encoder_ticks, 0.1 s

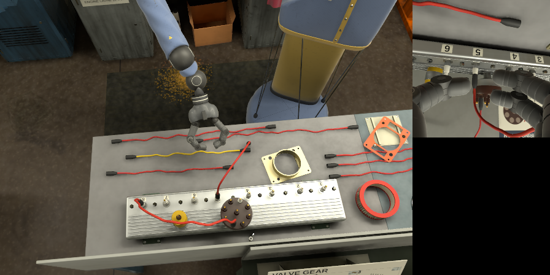R joints 92 73 -117 126 -14 -21 -1, 742 -276 161, 66 44 -61, -55 84 2, 26, tips 0 -25 159, 15 24 160, -15 24 160. Torso joints 761. Base. Camera 1197 -88 1350, -38 -17 -91, -34 94 -3
3091,2884,722,3480,1888,1809,2039,26,0,-25,159,15,24,160,-15,24,160,761,0,0,2048

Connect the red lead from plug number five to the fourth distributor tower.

3155,2817,732,3505,1648,1777,2205,27,0,-25,159,15,24,160,-15,23,160,761,0,0,2048
